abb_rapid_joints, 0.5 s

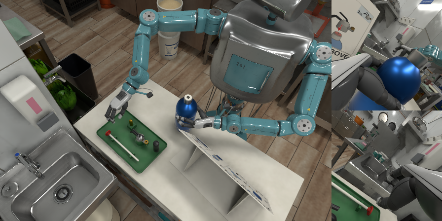R joints 97 66 -107 92 31 -42 78, 623 -448 157, 36 -10 -93, 89 -27 37, 28, tips 15 26 124, 24 68 125, 6 69 125. L joints 57 15 -83 88 37 -1 102, 429 -185 139, -33 -94 -12, -94 33 1, 96, tips 15 13 123, 22 -103 125, 4 -97 126. Torso joints 354. Camera 1001 -14 1030, -50 -24 -83, -46 89 2
T_ROB_R: MoveAbsJ [97.3,66.1,-106.8,91.9,30.5,-41.8,77.6], vmax, fine, tool0;
T_ROB_R: g_MoveTo 27.9;
T_ROB_R: Set_thumb [15.0,25.5,124.4];
T_ROB_R: Set_index [23.9,68.4,125.4];
T_ROB_R: Set_middle [6.0,68.5,124.9];
T_ROB_L: MoveAbsJ [56.6,14.7,-82.9,87.9,36.8,-1.2,102.4], vmax, fine, tool0;
T_ROB_L: g_MoveTo 96.0;
T_ROB_L: Set_thumb [14.6,12.6,122.7];
T_ROB_L: Set_index [21.6,-102.6,125.2];
T_ROB_L: Set_middle [4.0,-96.9,126.0];
Set_torso [353.9];

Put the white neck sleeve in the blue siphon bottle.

T_ROB_R: MoveAbsJ [83.7,60.5,-105.1,75.6,9.6,-26.9,94.7], vmax, fine, tool0;
T_ROB_R: g_MoveTo 27.7;
T_ROB_R: Set_thumb [15.1,25.5,124.4];
T_ROB_R: Set_index [23.9,69.1,125.5];
T_ROB_L: MoveAbsJ [56.3,14.7,-82.6,88.1,36.6,-1.5,102.1], vmax, fine, tool0;
T_ROB_L: g_MoveTo 79.4;
T_ROB_L: Set_thumb [16.6,-34.8,125.7];
T_ROB_L: Set_index [19.6,-74.9,127.4];
T_ROB_L: Set_middle [4.0,-86.9,125.5];
Set_torso [352.4];
